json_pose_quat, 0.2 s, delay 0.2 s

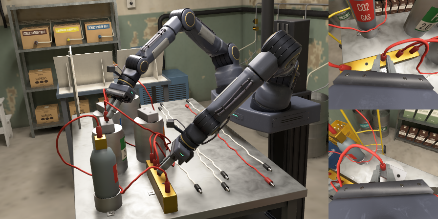R 726 59 1034, 66 26 -71, 37 -93 0, 15. L 617 288 889, 62 -34 -71, -47 -88 0, 15. Base. Camera 989 1309 1447, -34 -89 -31, -92 38 -7
{"right": {"position": [0.726, 0.059, 1.034], "rotation": [0.070, -0.907, -0.173, -0.378], "gripper": 0.015}, "left": {"position": [0.617, 0.288, 0.889], "rotation": [0.094, 0.897, -0.225, 0.370], "gripper": 0.015}, "base": [0.000, 0.000, 0.000]}

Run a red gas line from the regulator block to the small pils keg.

{"right": {"position": [0.725, 0.059, 1.013], "rotation": [0.072, -0.910, -0.173, -0.369], "gripper": 0.000}, "left": {"position": [0.617, 0.288, 0.872], "rotation": [0.096, 0.898, -0.224, 0.367], "gripper": 0.000}}
